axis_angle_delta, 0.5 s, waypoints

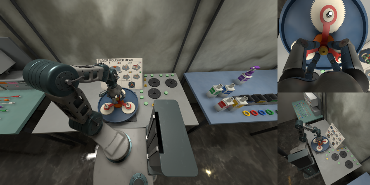R 116 -335 119, 0 0 -100, -7 -100 0, 41, tips 0 -30 157, 30 0 158, 0 30 158, -30 0 157. Base. Head -90 52. Camera -60 88 743, 0 -62 -79, -100 0 0

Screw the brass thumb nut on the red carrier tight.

position: 0.0 0.1 0.0; rotation: 0.00 0.00 1.00 68.7; gripper: 4.2; thumb: 0.0 0.0 0.0; index: 0.0 0.0 -0.1; middle: 0.0 0.0 0.0; ring: 0.0 0.0 0.0
base: 0.0 0.0 0.0
head: 0.1 0.0
